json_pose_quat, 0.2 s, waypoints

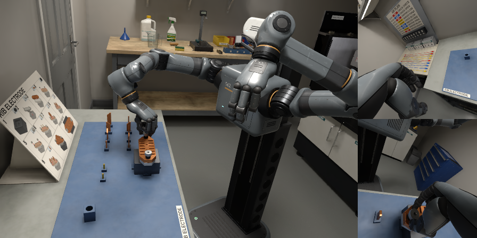R 548 -27 127, -1 -1 -100, -58 81 -1, 9, tips 16 27 123, 25 61 125, 6 44 73, -13 40 65. L 474 355 375, -1 0 -100, -88 -47 1, 35, tips 17 -21 124, 26 -72 125, 6 -72 124, -13 -40 67. Base. Camera 939 779 650, -49 -74 -45, -85 51 9
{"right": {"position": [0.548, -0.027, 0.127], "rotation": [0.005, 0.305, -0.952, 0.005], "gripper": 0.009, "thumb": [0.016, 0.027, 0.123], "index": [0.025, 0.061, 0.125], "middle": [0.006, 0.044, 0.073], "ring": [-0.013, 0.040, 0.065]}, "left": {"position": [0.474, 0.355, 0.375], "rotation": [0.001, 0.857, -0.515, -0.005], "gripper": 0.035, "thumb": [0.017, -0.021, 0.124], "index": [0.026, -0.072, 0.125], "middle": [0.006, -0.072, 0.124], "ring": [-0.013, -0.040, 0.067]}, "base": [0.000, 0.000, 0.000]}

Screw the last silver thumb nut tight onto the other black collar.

{"right": {"position": [0.550, -0.028, 0.127], "rotation": [0.001, 0.074, -0.997, 0.001], "gripper": 0.000, "thumb": [0.018, 0.037, 0.122], "index": [0.024, 0.051, 0.122], "middle": [0.006, 0.044, 0.070], "ring": [-0.013, 0.040, 0.062]}, "left": {"thumb": [0.017, -0.021, 0.123]}}
